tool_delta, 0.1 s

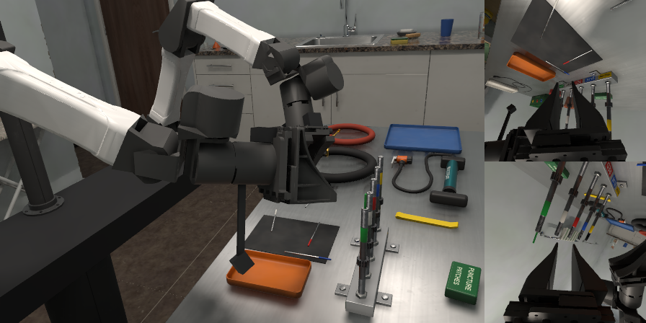R 95 276 502, 92 24 30, -36 31 88, 23. L 81 352 699, 7 80 -60, 89 22 39, 20. Camera 449, -3 39 92, 100 8 0

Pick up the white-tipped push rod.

R498521502497499486503 L518493501502510522500
